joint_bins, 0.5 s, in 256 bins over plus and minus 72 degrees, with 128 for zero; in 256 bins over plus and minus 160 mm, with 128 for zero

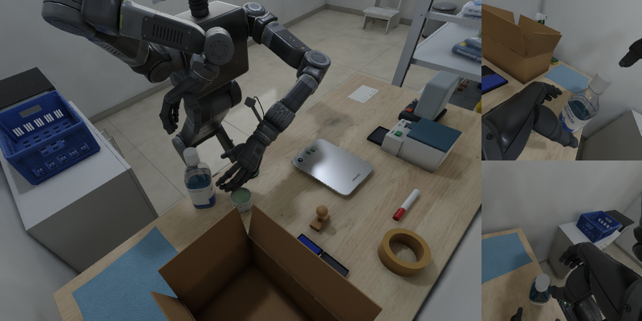R joints -26 144 37 120 -57 106 21, 312 -325 1167, 23 -28 -93, -79 -62 -1, 55, tips 15 13 124, 21 82 125, 4 83 126, -12 81 122, -28 83 110. L joints 73 1 -84 77 101 -33 33, 381 -275 1022, -58 -58 -57, -71 71 -1, 96, tips 15 8 124, 22 -103 125, 4 -104 126, -13 -104 122, -27 -99 105. Torso joints 338. Camera 844 -557 1596, -56 42 -71, 67 73 -9

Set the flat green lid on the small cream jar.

127 131 142 157 107 129 152 166 128 126 128 128 129 128 128 128 128 128 130 128 128 130 128 150 138 118 150 116 103 104 232 128 123 129 128 133 129 128 130 128 128 132 128 128 130 129 128
